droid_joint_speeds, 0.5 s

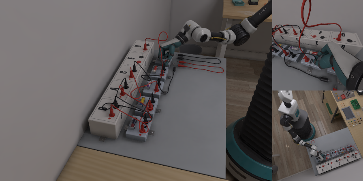R joints 25 24 88 17 -56 62, 631 -387 883, 50 42 -76, 67 -75 2, 0, tips 17 37 124, 17 55 125, 6 44 70, -10 40 62, -21 39 57. Torso joints 314. Base. Camera 1333 447 1576, -42 -66 -63, -84 55 -2

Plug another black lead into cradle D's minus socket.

[0.01, 0.00, 0.04, -0.05, -0.05, 0.06, 1.00, 0.000, -0.005, 0.002, -0.001, 0.005, 0.002, 0.000, 0.000, 0.000, 0.000, 0.000, 0.000, 0.000, 0.000, 0.000, 0.000, 0.000, 0.000, 0.000]
